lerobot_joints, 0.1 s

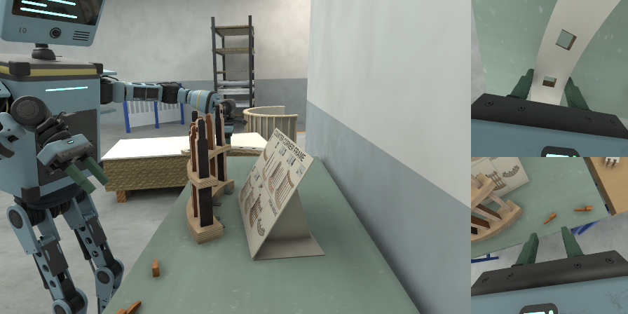R joints 52 60 -35 125 -129 80 40, 486 -300 226, 63 11 -77, 17 -99 0, 44. L joints 90 66 -94 65 -88 77 16, 469 579 92, -1 0 -100, 28 -96 0, 56. Torso joints 508. Base. Camera 1023 -813 471, -33 90 -27, 94 34 -2
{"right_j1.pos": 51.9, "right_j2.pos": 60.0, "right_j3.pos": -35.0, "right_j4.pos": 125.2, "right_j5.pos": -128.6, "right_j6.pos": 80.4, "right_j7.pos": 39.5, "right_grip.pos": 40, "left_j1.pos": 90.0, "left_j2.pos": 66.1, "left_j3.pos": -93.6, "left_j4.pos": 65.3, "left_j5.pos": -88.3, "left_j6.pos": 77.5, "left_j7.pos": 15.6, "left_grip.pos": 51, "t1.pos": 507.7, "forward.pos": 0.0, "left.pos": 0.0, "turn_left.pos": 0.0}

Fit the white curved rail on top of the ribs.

{"right_j1.pos": 51.8, "right_j2.pos": 60.0, "right_j3.pos": -35.0, "right_j4.pos": 125.2, "right_j5.pos": -128.5, "right_j6.pos": 80.3, "right_j7.pos": 39.5, "right_grip.pos": 40, "left_j1.pos": 94.3, "left_j2.pos": 68.1, "left_j3.pos": -91.8, "left_j4.pos": 72.0, "left_j5.pos": -88.7, "left_j6.pos": 83.4, "left_j7.pos": 22.2, "left_grip.pos": 42, "t1.pos": 507.8, "forward.pos": 0.1, "left.pos": 0.1, "turn_left.pos": 0.0}
